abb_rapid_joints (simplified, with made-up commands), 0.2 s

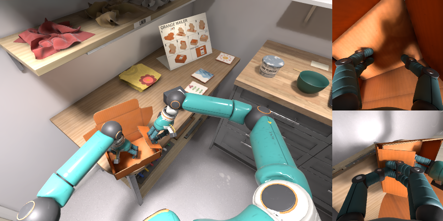R joints 64 61 -48 101 91 -76 -41, 482 -166 893, 2 39 -92, 1 92 39, 0, tips 0 1 135, 12 3 139, -12 4 140. L joints 79 20 -60 71 64 -85 -62, 528 -29 820, 9 -9 -99, 57 82 -3, 61, tips 0 39 145, 12 -39 147, -12 -39 147. Torso joints 465. Base. Camera 105 20 1582, 55 -35 -76, -52 -85 2
T_ROB_R: MoveAbsJ [64.4,61.1,-48.2,101.1,91.1,-75.8,-41.2], v10, fine, tool0;
T_ROB_R: g_MoveTo 0.0;
T_ROB_R: Set_thumb [0.0,1.4,134.6];
T_ROB_R: Set_index [11.5,3.3,139.5];
T_ROB_R: Set_middle [-11.5,3.5,139.6];
T_ROB_L: MoveAbsJ [79.2,20.3,-60.5,71.1,64.0,-84.8,-62.2], v10, fine, tool0;
T_ROB_L: g_MoveTo 60.7;
T_ROB_L: Set_thumb [0.0,38.7,144.9];
T_ROB_L: Set_index [11.5,-39.2,146.6];
T_ROB_L: Set_middle [-11.5,-39.2,146.6];
Set_torso [465.0];
Set_base [0.0,0.0,0.0];

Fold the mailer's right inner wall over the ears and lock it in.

T_ROB_R: MoveAbsJ [63.9,60.9,-48.3,100.7,91.2,-75.5,-41.7], v10, fine, tool0;
T_ROB_R: g_MoveTo 10.8;
T_ROB_R: Set_thumb [0.0,-24.6,145.6];
T_ROB_R: Set_index [11.5,23.3,146.4];
T_ROB_R: Set_middle [-11.5,23.5,146.6];
T_ROB_L: MoveAbsJ [78.8,20.1,-60.7,70.8,63.9,-84.4,-62.2], v10, fine, tool0;
T_ROB_L: g_MoveTo 66.2;
T_ROB_L: Set_thumb [0.0,42.7,145.9];
T_ROB_L: Set_index [11.5,-42.1,146.6];
T_ROB_L: Set_middle [-11.5,-42.2,146.6];
Set_base [0.0,-0.1,0.0];
